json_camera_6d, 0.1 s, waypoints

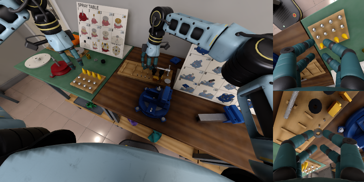R 58 -141 514, -16 59 79, 32 79 -53, 17, tips 19 -17 131, 19 16 131, -19 11 129, -19 -11 129. L -276 -125 412, 0 56 83, -66 -63 42, 16, tips 19 17 131, 19 -16 131, -19 -16 131, -19 16 131. Base. Camera 454, 0 -56 -83
{"right": {"position": [0.058, -0.141, 0.514], "rotation": [0.935, -0.163, 0.315, 0.315, 0.787, -0.530], "gripper": 0.017, "thumb": [0.019, -0.017, 0.131], "index": [0.019, 0.016, 0.131], "middle": [-0.019, 0.011, 0.129], "ring": [-0.019, -0.011, 0.129]}, "left": {"position": [-0.276, -0.125, 0.412], "rotation": [-0.755, 0.546, -0.364, -0.656, -0.626, 0.422], "gripper": 0.016, "thumb": [0.019, 0.017, 0.131], "index": [0.019, -0.016, 0.131], "middle": [-0.019, -0.016, 0.131], "ring": [-0.019, 0.016, 0.131]}, "base": [0.000, 0.000, 0.000]}

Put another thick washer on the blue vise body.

{"right": {"position": [0.058, -0.062, 0.435], "rotation": [0.908, -0.223, 0.355, 0.389, 0.764, -0.515], "gripper": 0.002, "thumb": [0.019, -0.009, 0.128], "index": [0.019, 0.003, 0.126], "middle": [-0.019, 0.004, 0.127], "ring": [-0.019, -0.006, 0.126]}, "left": {"position": [-0.276, -0.125, 0.412], "rotation": [-0.755, 0.548, -0.360, -0.656, -0.623, 0.427], "gripper": 0.015, "thumb": [0.018, 0.016, 0.131], "index": [0.019, -0.016, 0.131], "middle": [-0.019, -0.016, 0.131], "ring": [-0.019, 0.016, 0.131]}, "base": [0.000, 0.000, 0.001]}
